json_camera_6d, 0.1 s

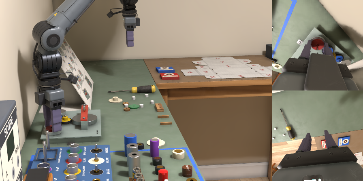R -28 -219 2043, 2 96 27, -9 -27 96, 46. L -260 109 1392, 2 96 28, -57 -22 79, 43. Base. Camera 526, -2 -96 -27
{"right": {"position": [-0.028, -0.219, 2.043], "rotation": [-0.996, 0.043, -0.081, -0.090, -0.272, 0.958], "gripper": 0.046}, "left": {"position": [-0.260, 0.109, 1.392], "rotation": [-0.821, 0.178, -0.543, -0.571, -0.219, 0.791], "gripper": 0.043}, "base": [0.000, 0.000, 0.000]}

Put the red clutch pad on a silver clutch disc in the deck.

{"right": {"position": [-0.029, -0.219, 2.043], "rotation": [-0.996, 0.043, -0.081, -0.090, -0.271, 0.958], "gripper": 0.046}, "left": {"position": [-0.260, 0.109, 1.392], "rotation": [-0.820, 0.176, -0.545, -0.572, -0.218, 0.791], "gripper": 0.053}, "base": [0.000, 0.000, 0.000]}
